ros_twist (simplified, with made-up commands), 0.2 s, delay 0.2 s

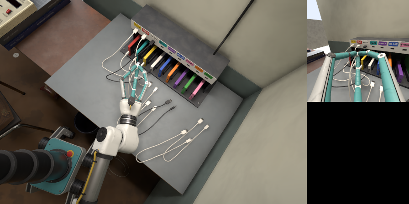R 516 -336 163, 98 22 -4, 16 -82 -55, 5, tips 0 -10 199, 7 4 198, -8 5 199. Base. Camera 180 -464 841, 32 3 -95, 33 -94 8

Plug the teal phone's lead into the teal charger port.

twist: {linear: {x: 0.155, y: -0.069, z: -0.022}, angular: {x: 0.59, y: -0.02, z: -0.34}}
gripper: {position: 0.000}
thumb: {thumb_x: 0.000, thumb_y: 0.000, thumb_z: 0.000}
index: {index_x: 0.000, index_y: 0.000, index_z: 0.000}
middle: {middle_x: 0.000, middle_y: 0.000, middle_z: 0.000}
cmd_vel: {linear: {x: 0.000, y: 0.000}, angular: {z: 0.00}}
